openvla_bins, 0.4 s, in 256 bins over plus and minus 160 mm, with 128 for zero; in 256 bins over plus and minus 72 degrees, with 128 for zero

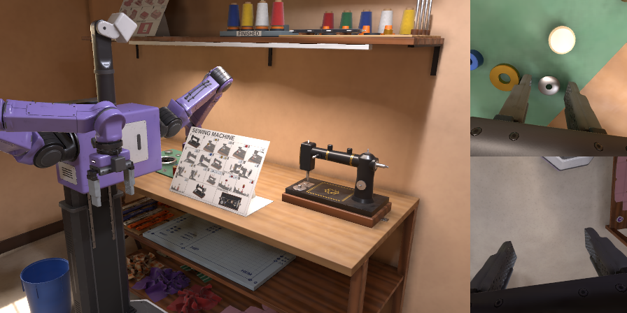R -329 105 1063, -1 96 29, 63 -22 75, 94. L -208 52 1959, -1 96 29, 95 10 -30, 46. Base. Camera 1445, 1 -96 -29

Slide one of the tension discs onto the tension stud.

128 128 128 128 128 128 255 128 131 129 128 128 127 125 128 128 128
